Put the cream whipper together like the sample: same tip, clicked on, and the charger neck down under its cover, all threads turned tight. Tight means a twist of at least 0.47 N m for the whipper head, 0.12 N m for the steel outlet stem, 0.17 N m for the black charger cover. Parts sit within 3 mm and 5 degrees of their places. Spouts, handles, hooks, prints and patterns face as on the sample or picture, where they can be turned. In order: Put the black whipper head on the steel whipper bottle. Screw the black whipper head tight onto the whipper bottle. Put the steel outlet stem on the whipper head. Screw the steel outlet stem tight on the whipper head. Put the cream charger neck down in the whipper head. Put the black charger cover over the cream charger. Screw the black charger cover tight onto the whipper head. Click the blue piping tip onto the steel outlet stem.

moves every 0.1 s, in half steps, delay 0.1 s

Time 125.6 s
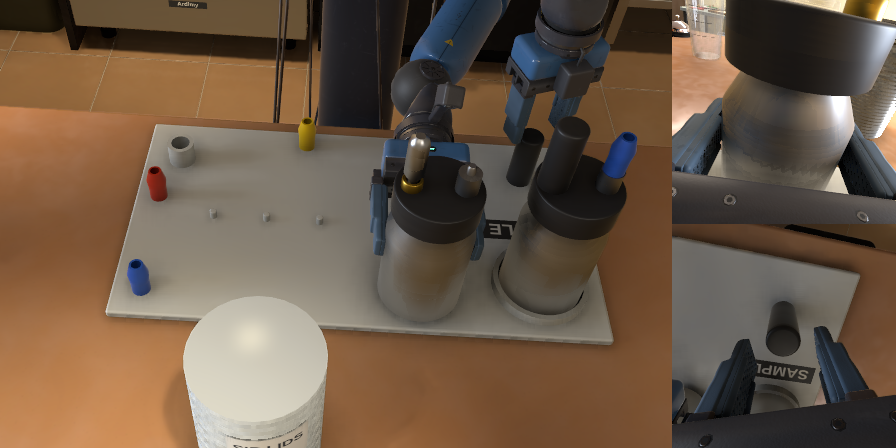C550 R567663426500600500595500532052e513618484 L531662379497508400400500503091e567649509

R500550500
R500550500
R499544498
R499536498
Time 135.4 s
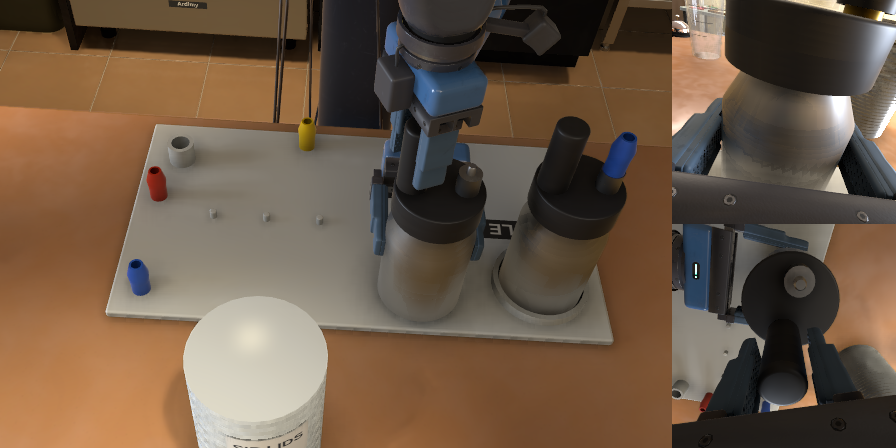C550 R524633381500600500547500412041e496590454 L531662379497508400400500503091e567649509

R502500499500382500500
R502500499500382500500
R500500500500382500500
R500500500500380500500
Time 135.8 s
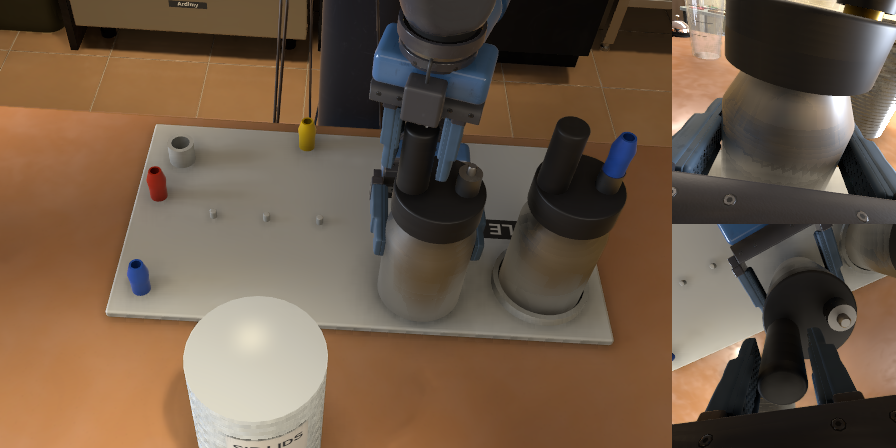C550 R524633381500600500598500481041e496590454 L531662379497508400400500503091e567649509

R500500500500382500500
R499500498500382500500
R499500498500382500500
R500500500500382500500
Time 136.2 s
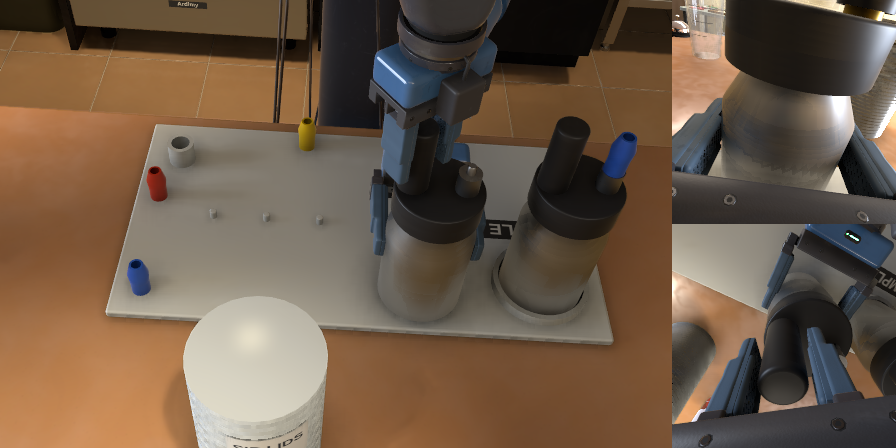C550 R524633381500600500575500566041e496591454 L531662379497508400400500503091e567649509

R500500500500382500500
R500500500500382500500
R501500497500382500500
R501500497500382500500
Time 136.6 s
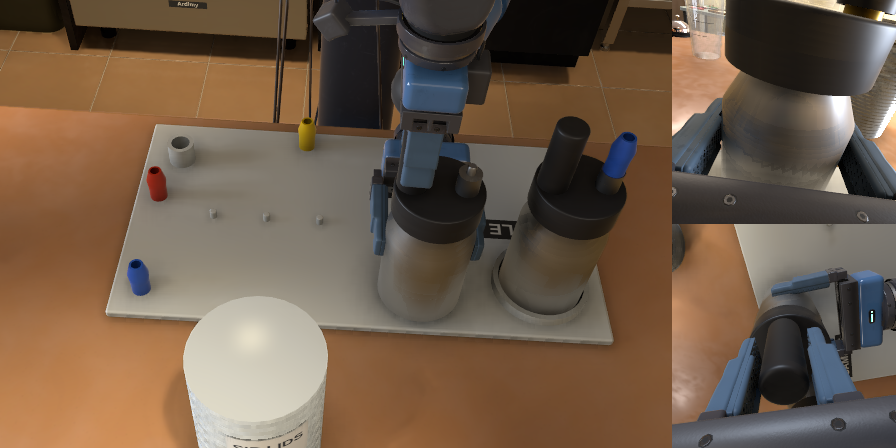C550 R524632381500600500496500600041e496591454 L531662379497508400400500503091e567649509

R500500500500382500500
R500500500500382500500
R500500500500382500460
R499500498500382500500
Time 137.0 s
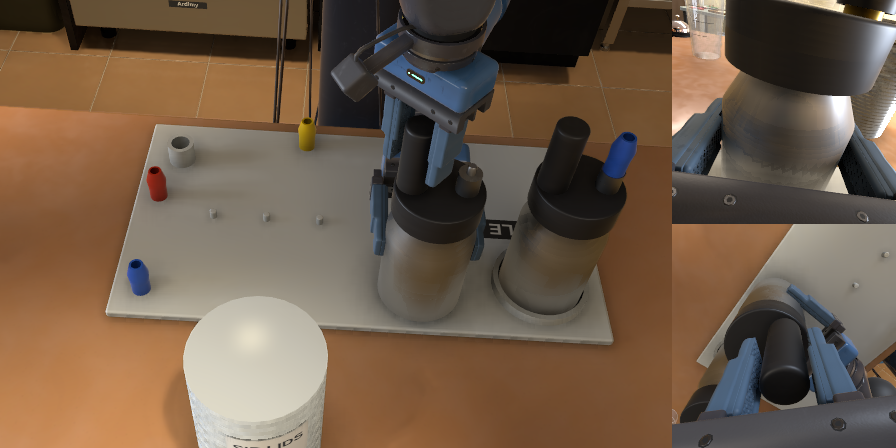C550 R524633381500600500419500559041e496590454 L531662379497508400400500503091e567649509

R499500498500390500500
R500500500500430500500
R500500500500484500500
R500500500500546500500
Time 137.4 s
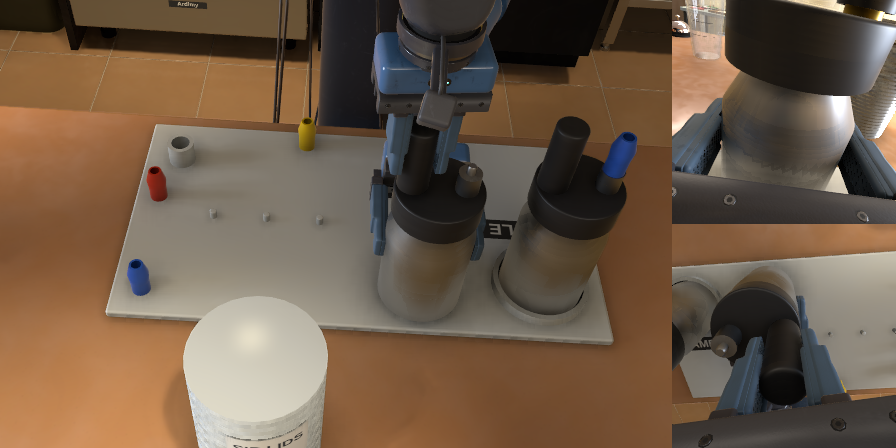C550 R524632381500600500401500489031e496591454 L531662379497508400400500503091e567649509

R500500500500594500500
R502500499500614500500
R502500499500618500500
R502500499500618500500
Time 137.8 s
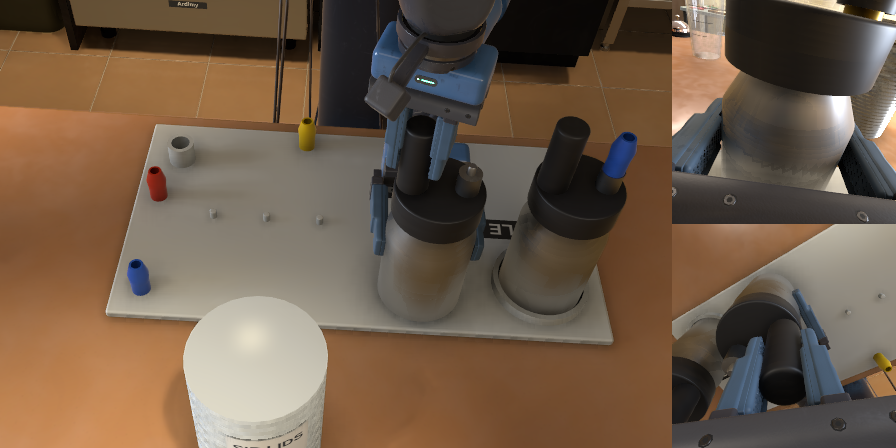C550 R524633381500600500411500545030e496591454 L531662379497508400400500503091e567649509

R502500499500618500500
R502500499500618500500
R502500499500618500500
R502500499500616500500
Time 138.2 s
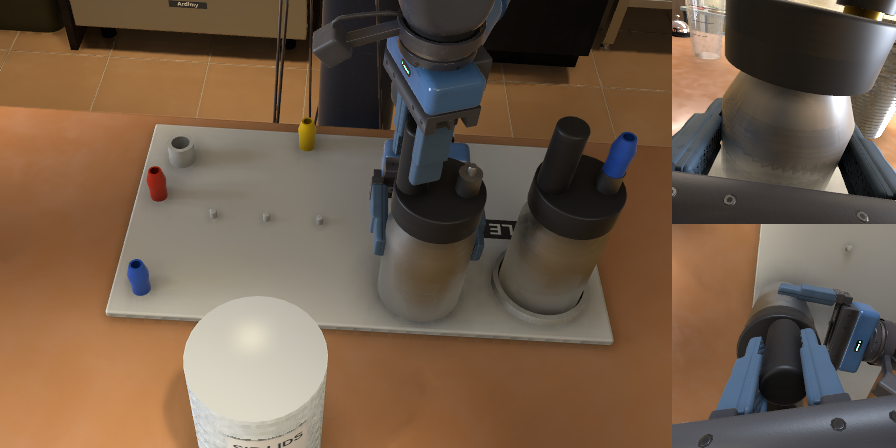C550 R524633381500600500479500598030e496591454 L531662379497508400400500503091e567649509

R502500499500616500500
R502500499500618500500
R501500497500618500500
R501500497500618500500
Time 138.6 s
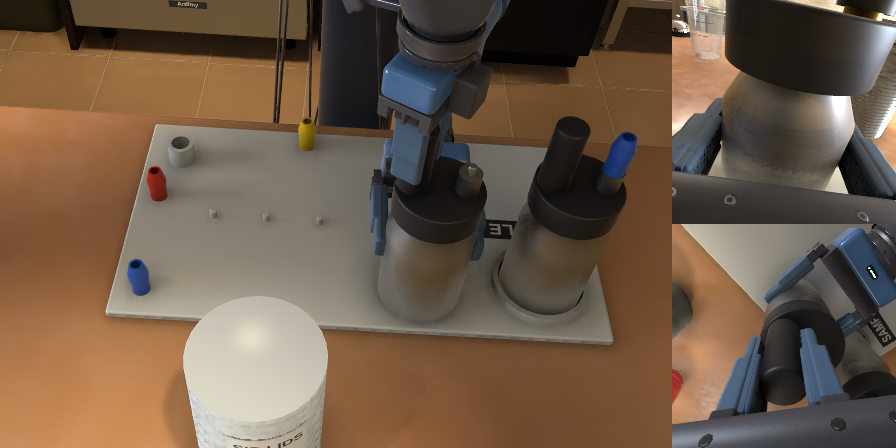C550 R524633381500600500563500578030e496591454 L531662379497508400400500503091e567649509

R499500498500618500500
R500500500500618500500
R502500499500618500500
R501500497500618500500
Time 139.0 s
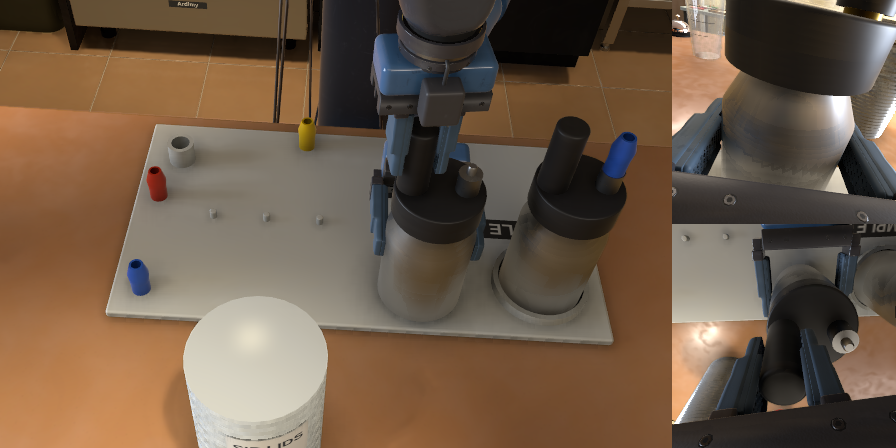C550 R524633381500600500600500500030e496591454 L531662379497508400400500503091e567649509

R501500497500618500500
R499500498500618500500
R499500498500618500500
R500500500500618500500
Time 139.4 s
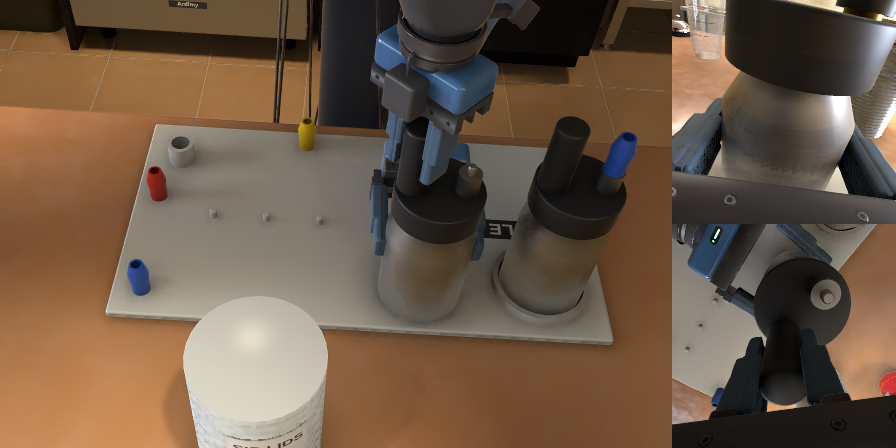C550 R524633381500600500563500422030e496591454 L531662379497509400400500503091e567649509

R500500500500618500500
R499500498500618500500
R500500500500618500500
R500500500500618500500
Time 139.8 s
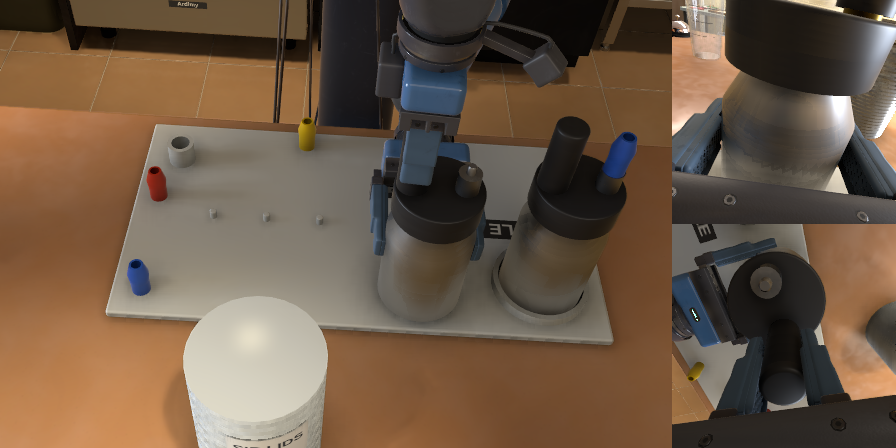C550 R524633381500600500478500402030e496591454 L531662379497508400400500503091e567649509

R500500500500610500511
R500498500500570500500
R500498500500528500500
R502500499500508500500
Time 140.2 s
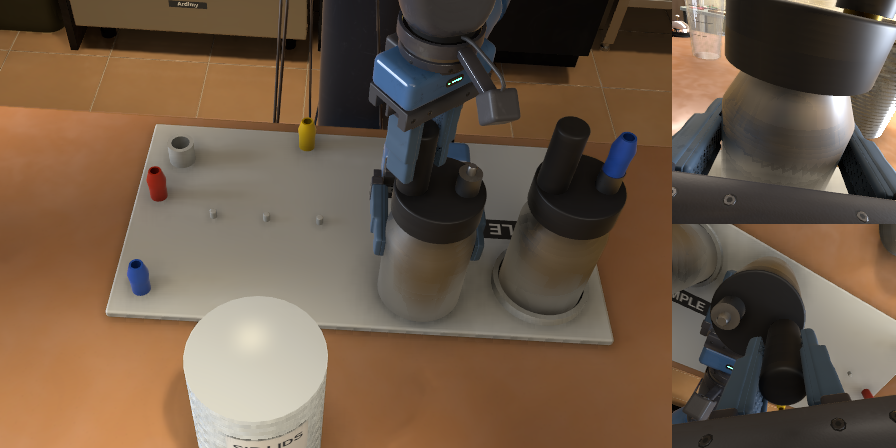C550 R524633381500600500418500443034e496591454 L531662379497508400400500503091e567649509

hold
R499500498
hold
hold
hold
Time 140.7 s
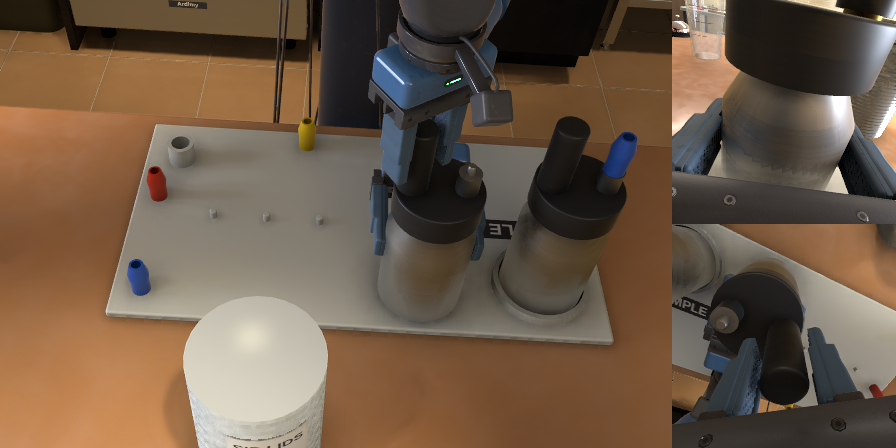C550 R524633381500600500416500446041e496591454 L531662379497508400400500503091e567649509

R500500500500450500500
R500500500500400500500
R502500499500384500500
R502500499500382500500
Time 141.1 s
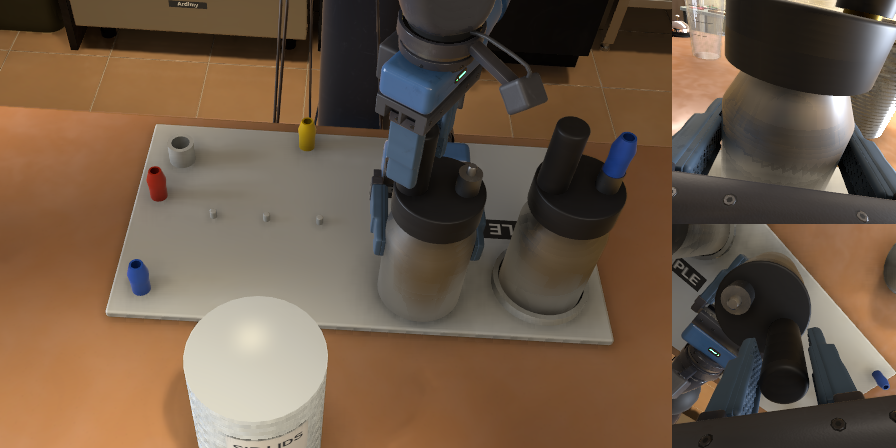C550 R524633381500600500450500413041e496591454 L531662379497508400400500503091e567649509

R499500498500380500500
R499500498502382499500
R500500500502382499500
R500500500500382500500
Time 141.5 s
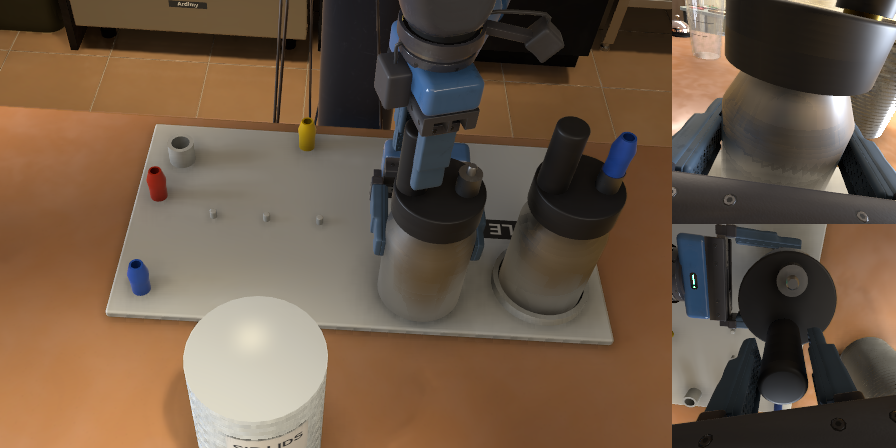C550 R524633381500600500537500407041e496590454 L531662379497508400400500503091e567649509

R500502500500382500500
R500500500500382500500
R499500498500382500500
R499500498500382500500
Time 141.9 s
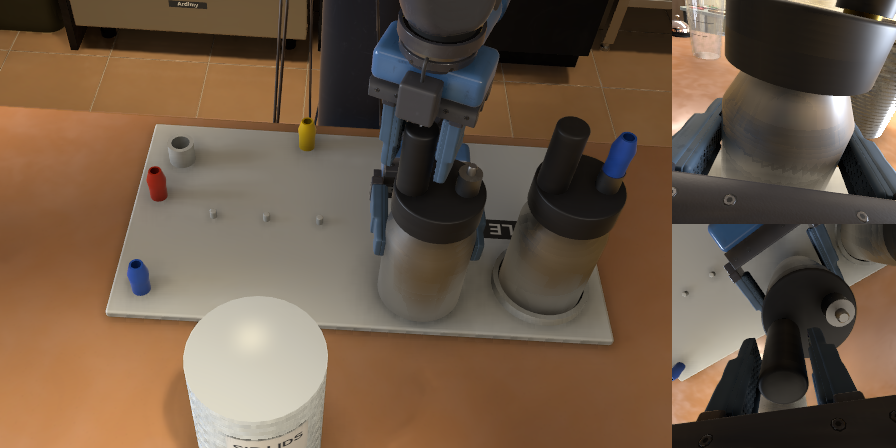C550 R524633381500600500596500471041e496591454 L531662379497508400400500503091e567649509

R500500500500382500500
R500500500500382500500
R502500499500382500500
R501500497500382500500
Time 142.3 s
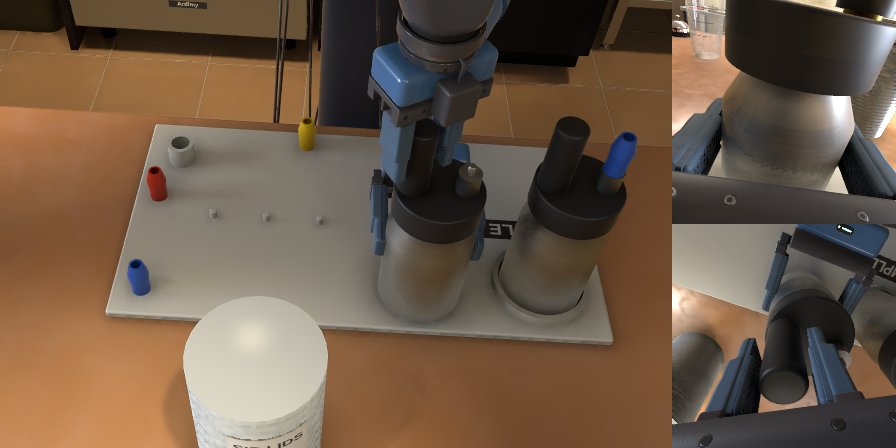C550 R524633381500600500582500557041e496591454 L531662379497508400400500503091e567649509

R500500500500382500500
R500500500500382500500
R499502498500382500500
R499500498500382500500
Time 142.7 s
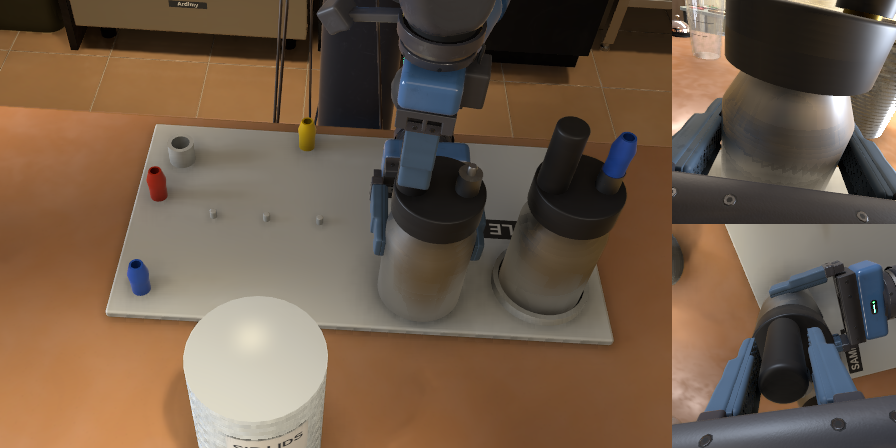C550 R524633381500600500507500600041e496591454 L531662379497508400400500503091e567649509

R500500500500382500500
R500500500500382500500
R500500500500382500500
R499500498500382500460
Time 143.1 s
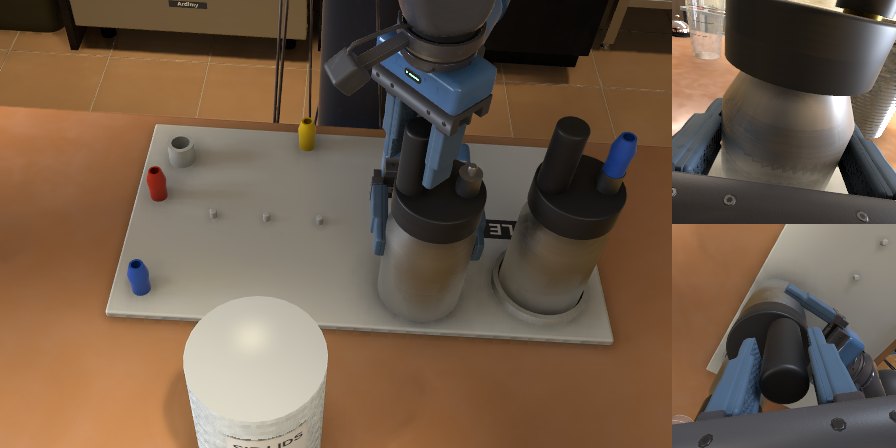C550 R524633381500600500426500568041e496591454 L531662379497508400400500503091e567649509

R499500498500382500500
R500500500500390500500
R502500499500430500500
R502500499500484500500
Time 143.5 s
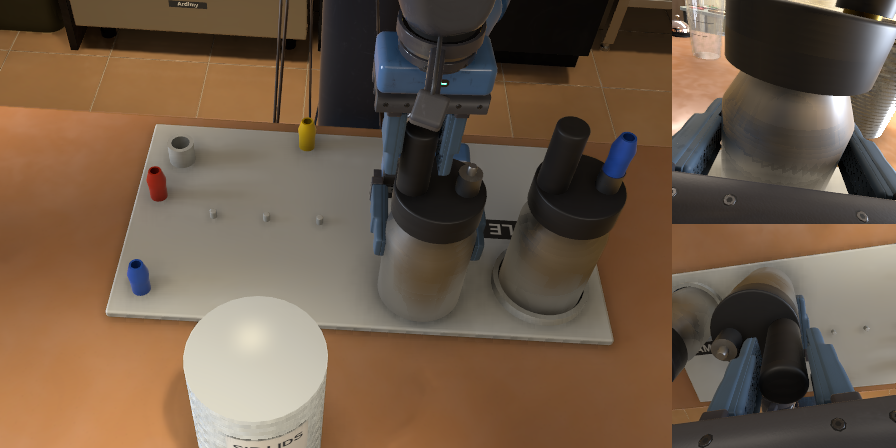C550 R524633381500600500400500492032e496591454 L531662379497508400400500503091e567649509

R499500498500546500500
R501500497500594500500
R502500499500614500500
R500500500500618500500
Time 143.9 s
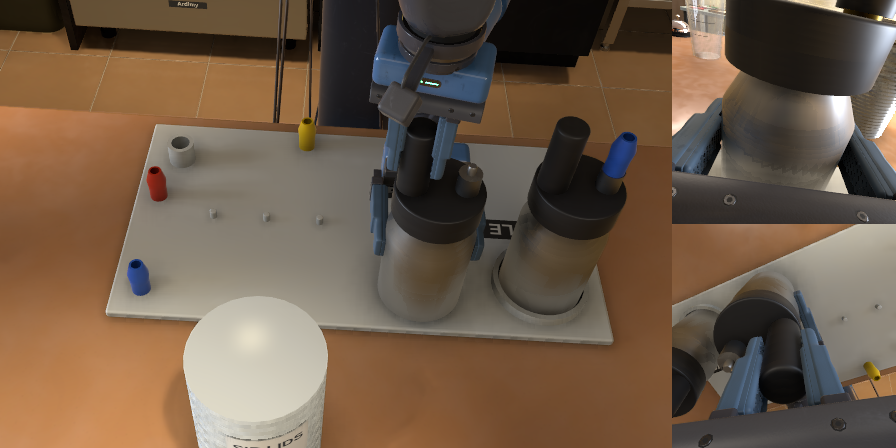C550 R524633381500600500406500534030e496590454 L531662379497509400400500503091e567649509

R499500498500618500500
R499500498500618500500
R500500500500618500500
R500500500500618500500
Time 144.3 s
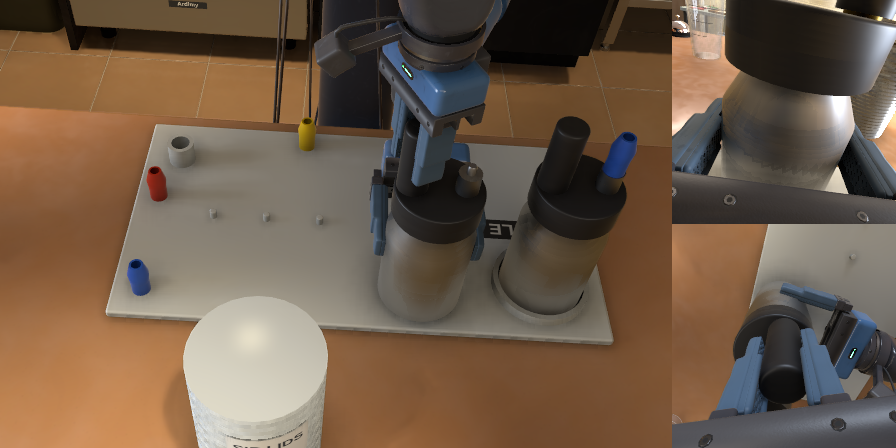C550 R524633381500600500468500595030e496591454 L531662379497508400400500503091e567649509

R502500499500618500500
R500500500500618500500
R500500500500618500500
R500500500500618500500
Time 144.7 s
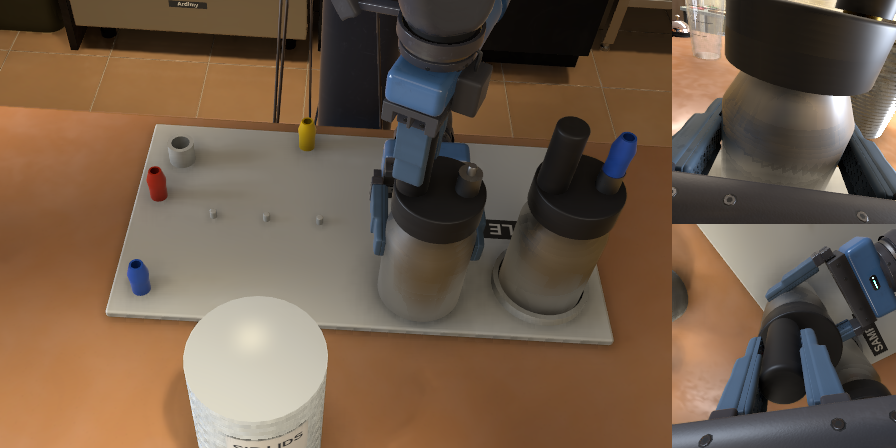C550 R524633381500600500554500584030e496591454 L531662379497508400400500503091e567649509

R502500499500618500500
R500500500500618500500
R500500500500616500500
R502500499500618500500
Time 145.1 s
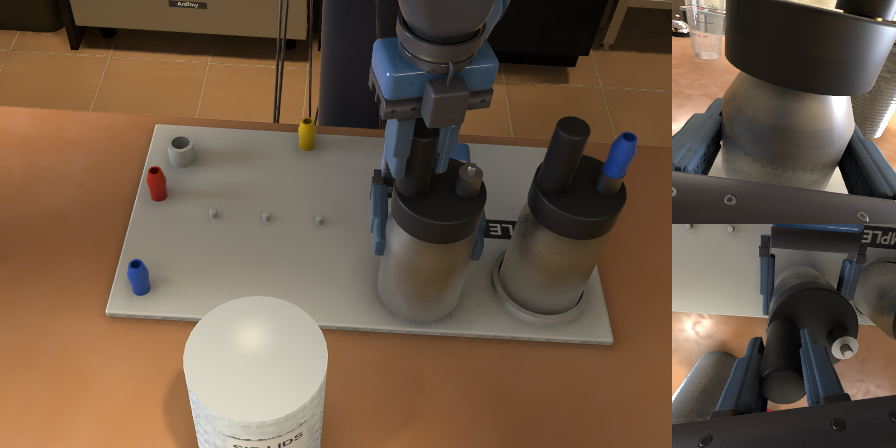C550 R524633381500600500599500511030e496591454 L531662379497508400400500503091e567649509

R502500499500618500500
R500500500500618500500
R500500500500618500500
R502500499500618500500
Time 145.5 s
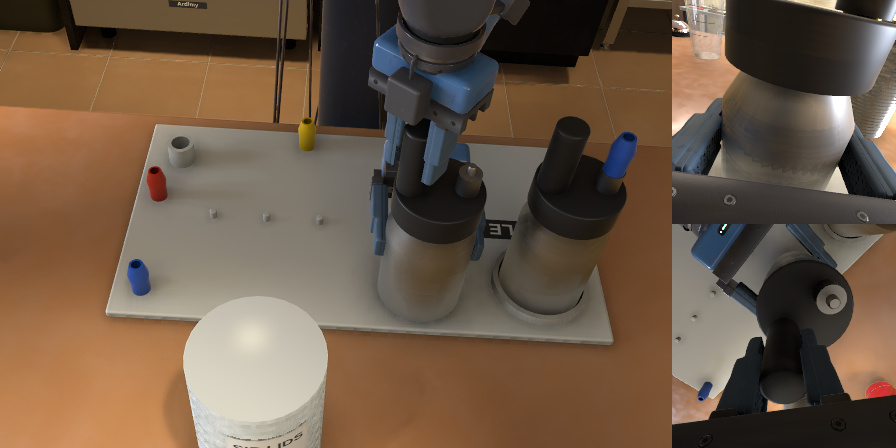C550 R524633381500600500571500429030e496591454 L531662379497509400400500503091e567649509

R502500499500618500500
R502500499500618500500
R502500499500618500500
R502500499500618500500
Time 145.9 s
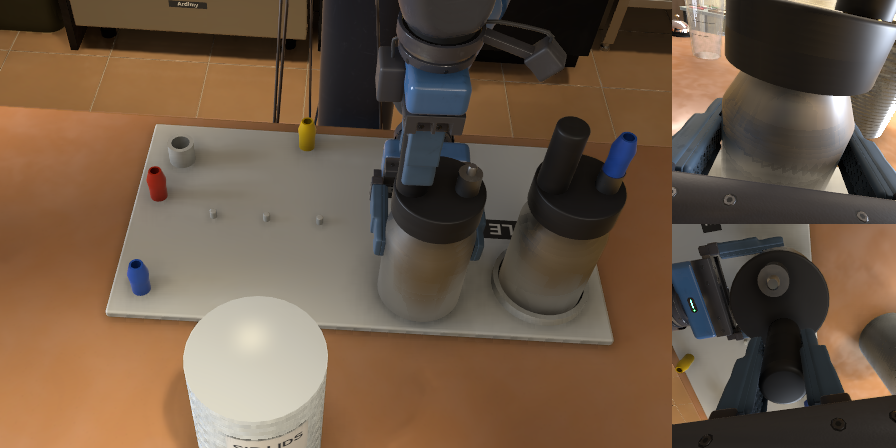C550 R524633381500600500489500401030e496591454 L531662379497509400400500503091e567649509

R502500499500616500500
R502500499500610500511
R502500499500572500500
R502500499500530500500
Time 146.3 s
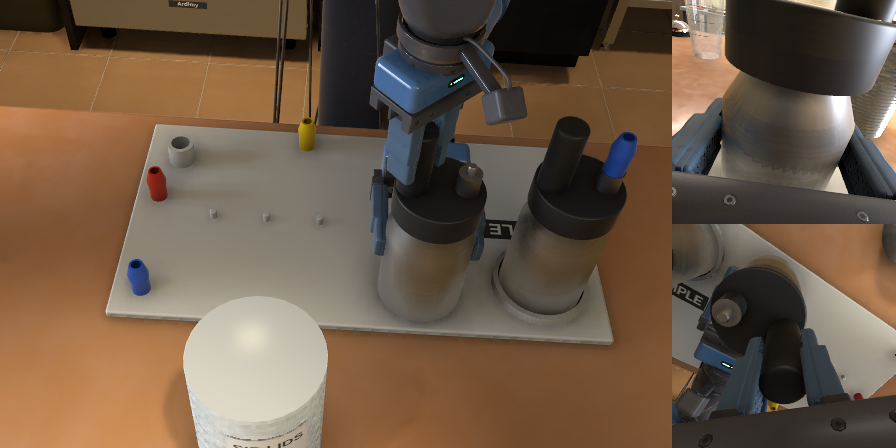C550 R524633381500600500420500440030e496591454 L531662379496509400400500504091e567649509

hold
R499500498
hold
hold
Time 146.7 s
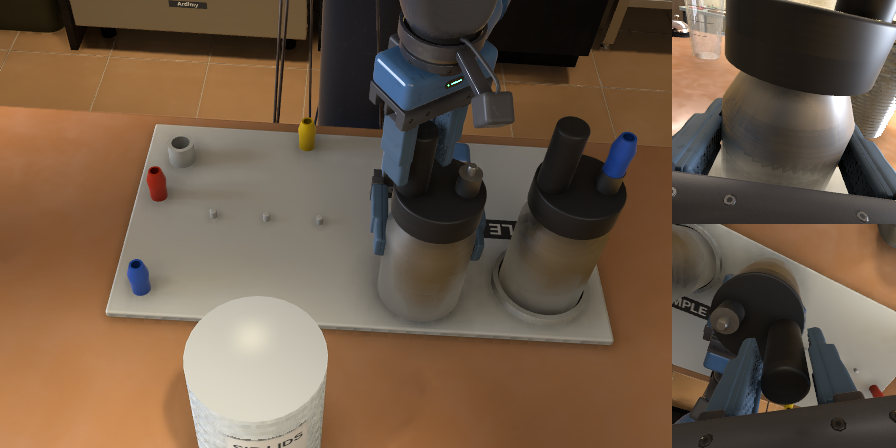C550 R524633381500600500416500446041e496591454 L531662379496508400400500504091e567649509

hold
hold
R500500500500452500500
R500500500500404500500
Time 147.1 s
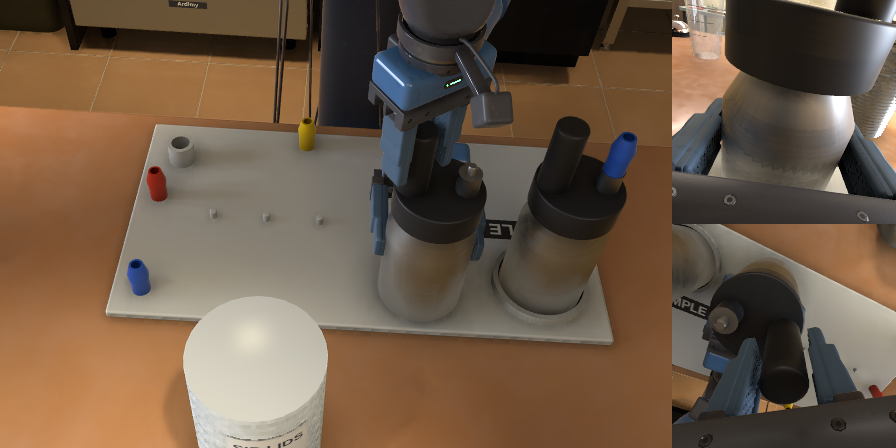C550 R524633381500600500419500442041e496591454 L531662379497508400400500503091e567649509

R502500499500388500500
R501500497500386500500
R499500498502384499500
R500500500502386499500
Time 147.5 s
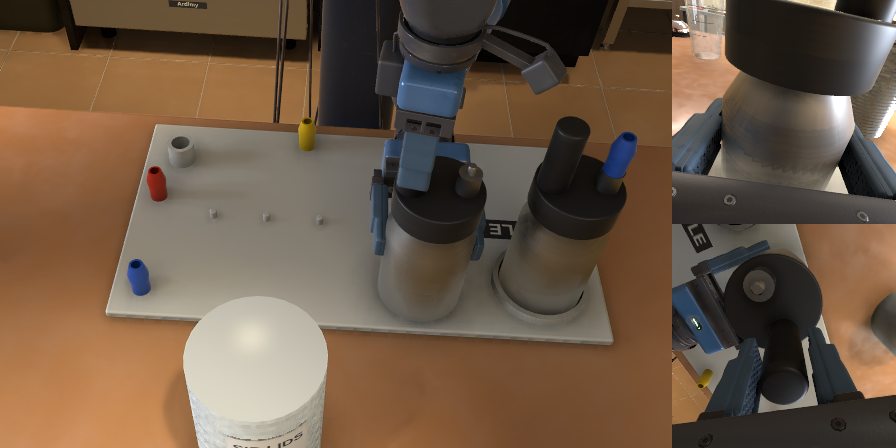C550 R524633381500600500490500400041e496591454 L531662379497508400400500503091e567649509

R500500500500386500500
R500500500500386500500
R500500500500386500500
R499500498500386500500
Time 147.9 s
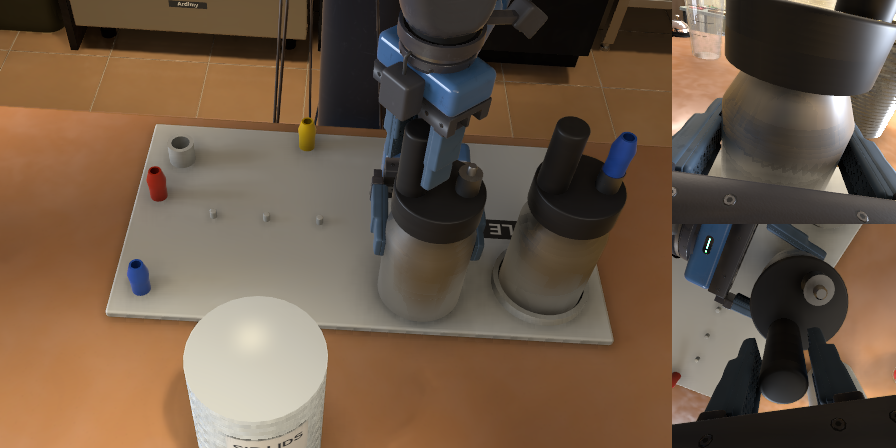C550 R524633381500600500570500428041e496591454 L531662379497508400400500503091e567649509

R499502498500384500500
R499500498500386500500
R500500500502386499500
R500500500502386499460
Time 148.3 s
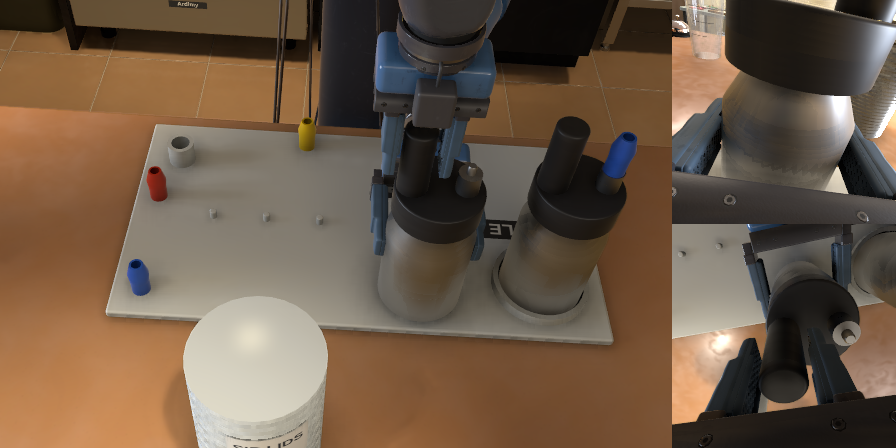C550 R524633381500600500600500507041e496591454 L531662379497508400400500503091e567649509

R500500500500384500500
R499500498500394500500
R502500499500434500500
R502500499500484500500
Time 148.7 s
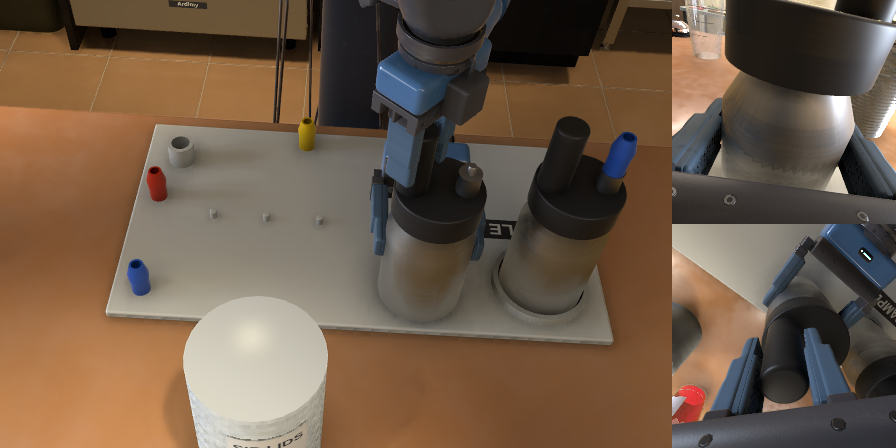C550 R524633381500600501565500576031e496590454 L531662379497508400400500503091e567649509

R500500500500544500500
R500500500500590500500
R500500496498612501500
R497500495498618501500
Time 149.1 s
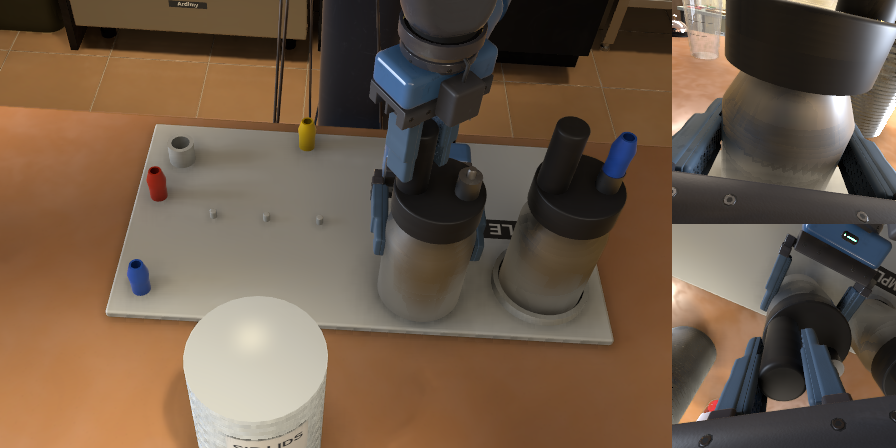C550 R524633382500600501589500546031e496591454 L531662378496508400400500504091e567649509

R498502496500620500500 L501508502
R498502496500620500500
R501500497500618500500 L501508502502498499500
R501500497500618500500
